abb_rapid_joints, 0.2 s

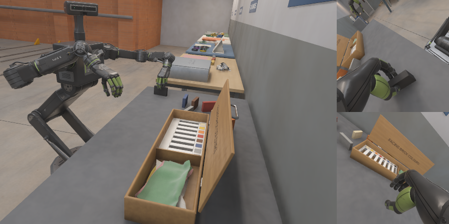R joints 74 79 -50 112 72 -75 31, 484 -385 1010, 16 0 -99, 99 0 16, 37, tips 15 21 124, 21 73 126, 4 73 125, -13 73 122, -28 75 110. L joints 71 58 -64 86 113 -83 -67, 472 272 864, 1 -1 -100, 3 100 -1, 22, tips 15 -28 124, 24 -64 125, 6 -66 125, -10 -41 66, -21 -39 60. Torso joints 312. Base. Camera 1009 -1238 1357, -27 88 -39, 94 32 7
T_ROB_R: MoveAbsJ [74.5,79.2,-49.5,112.0,72.5,-74.6,31.5], vmax, fine, tool0;
T_ROB_R: g_MoveTo 37.1;
T_ROB_R: Set_thumb [14.7,20.8,124.5];
T_ROB_R: Set_index [20.9,73.0,125.7];
T_ROB_R: Set_middle [4.4,72.7,125.2];
T_ROB_R: Set_ring [-12.5,73.3,121.5];
T_ROB_R: Set_little [-27.8,75.3,109.5];
T_ROB_L: MoveAbsJ [70.7,58.4,-63.7,86.0,113.4,-83.0,-67.0], vmax, fine, tool0;
T_ROB_L: g_MoveTo 22.5;
T_ROB_L: Set_thumb [15.2,-27.6,123.9];
T_ROB_L: Set_index [23.9,-64.5,125.5];
T_ROB_L: Set_middle [6.3,-65.7,125.0];
T_ROB_L: Set_ring [-9.7,-40.5,66.2];
T_ROB_L: Set_little [-20.8,-39.0,59.8];
Set_torso [312.0];
Set_base [0.0,0.0,0.0];

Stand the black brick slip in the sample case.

T_ROB_R: g_MoveTo 36.9;
T_ROB_R: Set_thumb [14.9,20.9,124.5];
T_ROB_R: Set_index [20.8,73.1,125.6];
T_ROB_R: Set_middle [4.4,72.7,125.1];
T_ROB_R: Set_little [-27.0,74.8,109.5];
T_ROB_L: g_MoveTo 16.2;
T_ROB_L: Set_thumb [15.2,-30.6,124.0];
T_ROB_L: Set_index [23.9,-59.1,125.5];
T_ROB_L: Set_middle [6.3,-61.8,125.0];
T_ROB_L: Set_ring [-9.8,-40.8,66.3];
T_ROB_L: Set_little [-21.0,-39.2,59.1];
Set_base [-0.1,0.1,0.0];
